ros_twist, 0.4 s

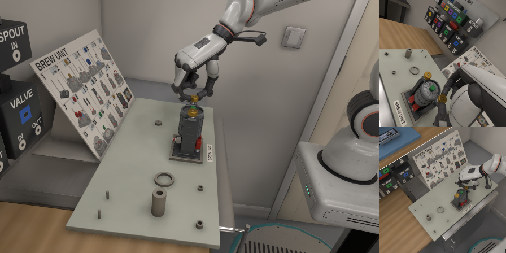R 559 4 1010, 0 0 -100, 81 59 0, 8, tips 22 45 155, 26 84 156, 9 63 98, -14 58 88, -31 58 80. Base. Camera 497 716 1342, 7 -86 -51, -98 -15 12

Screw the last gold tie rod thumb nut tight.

twist: {linear: {x: 0.000, y: 0.000, z: 0.000}, angular: {x: 0.00, y: 0.00, z: 0.00}}
gripper: {position: 0.014}
thumb: {thumb_x: -0.009, thumb_y: -0.031, thumb_z: 0.008}
index: {index_x: 0.006, index_y: 0.029, index_z: 0.007}
middle: {middle_x: 0.000, middle_y: 0.000, middle_z: 0.000}
ring: {ring_x: 0.000, ring_y: 0.000, ring_z: 0.000}
little: {little_x: 0.000, little_y: 0.000, little_z: 0.000}
cmd_vel: {linear: {x: 0.000, y: 0.000}, angular: {z: 0.000}}
